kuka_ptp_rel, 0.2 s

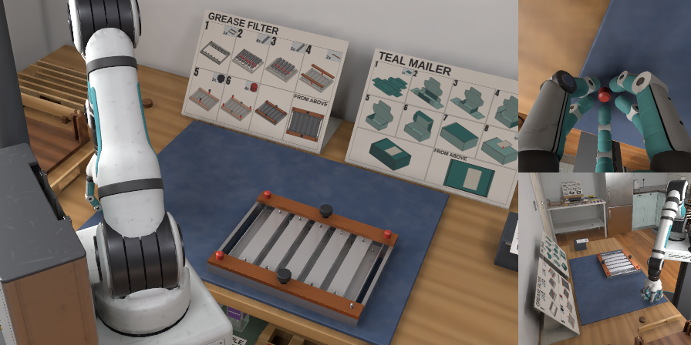R joints -77 35 111 0 34 159, 173 482 827, 0 0 -100, 14 -99 0, 30, tips 0 -23 147, 22 -7 146, 13 18 147, -14 19 146, -22 -7 147. Torso joints 663. Base. Camera -183 -720 1833, 42 69 -59, 87 -50 4

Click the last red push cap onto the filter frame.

GRIP(20.6)
SET_thumb({thumb_x 0.0, thumb_y 3.0, thumb_z 0.0})
SET_index({index_x -3.0, index_y 1.0, index_z 0.0})
SET_middle({middle_x -2.0, middle_y -3.0, middle_z 0.0})
SET_ring({ring_x 1.0, ring_y -3.0, ring_z 0.0})
SET_little({little_x 3.0, little_y 1.0, little_z 0.0})
